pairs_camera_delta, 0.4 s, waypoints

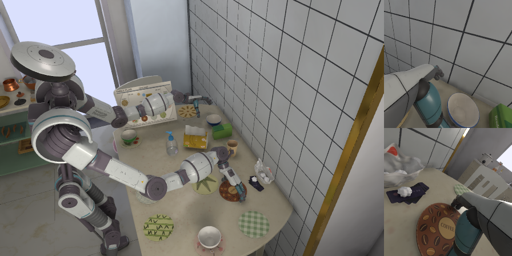R 243 370 1790, 3 79 62, 55 50 -66, 119, tips 22 -33 140, 29 146 142, 7 146 142. L 102 -132 2245, 63 76 17, -51 56 -66, 119, tips 22 37 137, 30 -152 138, 6 -153 139. Base. Camera 1441, -4 -77 -64

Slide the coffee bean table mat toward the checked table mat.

R: position x=+10 y=+20 z=-14 rotation rx=+1.0 ry=-0.4 rz=+0.2 thumb thumb_x=+0 thumb_y=+3 thumb_z=+2 index index_x=+0 index_y=-2 index_z=+1 middle middle_x=-1 middle_y=+0 middle_z=+1 | L: position x=+2 y=+0 z=+0 rotation rx=+0.1 ry=+0.0 rz=+0.0 thumb thumb_x=+0 thumb_y=+0 thumb_z=+0 index index_x=+0 index_y=+0 index_z=+0 middle middle_x=+0 middle_y=-1 middle_z=-1 | base forward=+0 left=+0 turn_left=+0.0
